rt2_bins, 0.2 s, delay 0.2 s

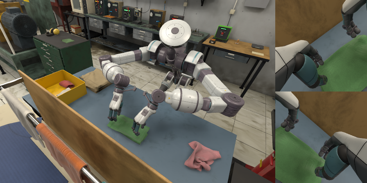R 829 -35 75, 5 1 -100, 97 25 5, 38, tips 21 29 153, 30 87 154, 6 87 154. L 811 151 70, 4 0 -100, -100 7 -4, 37, tips 21 -30 153, 30 -87 155, 6 -87 155. Base. Camera 1312 462 825, -65 -45 -61, -60 80 5

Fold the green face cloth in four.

0 110 125 129 128 125 132 163 128 127 128 128 128 128 128 128 128 106 125 128 127 125 134 164 128 130 128 128 128 128 128 126 129 128 128 128
